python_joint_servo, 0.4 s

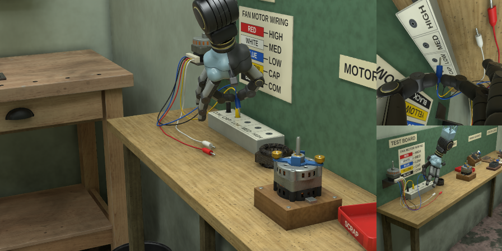R joints 24 68 -1 91 -92 -25 -70, 806 -214 118, 45 25 -86, -75 63 -21, 4, tips 0 -15 158, 30 95 176, 0 12 160, -30 95 176. Torso joints 845. Camera -238 -1357 522, 59 76 -29, 78 -62 -3
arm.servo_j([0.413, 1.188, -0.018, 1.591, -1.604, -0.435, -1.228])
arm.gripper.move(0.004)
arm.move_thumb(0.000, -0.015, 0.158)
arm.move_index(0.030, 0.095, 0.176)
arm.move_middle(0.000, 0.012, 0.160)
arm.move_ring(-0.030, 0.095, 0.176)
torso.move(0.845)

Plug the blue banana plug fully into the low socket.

arm.servo_j([0.532, 1.262, 0.087, 1.544, -1.437, -0.565, -1.269])
arm.gripper.move(0.000)
arm.move_thumb(0.000, -0.002, 0.150)
arm.move_middle(0.000, -0.008, 0.147)
arm.move_ring(-0.030, 0.094, 0.176)
